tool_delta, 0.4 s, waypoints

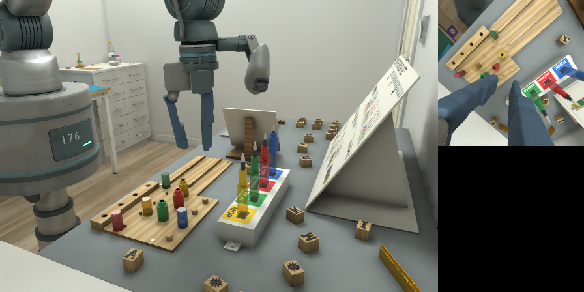R -35 196 563, 1 100 -1, 99 -1 13, 26. Base. Camera 336, -1 34 94, 100 2 0

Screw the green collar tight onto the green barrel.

R479440523500501408500 B501499501
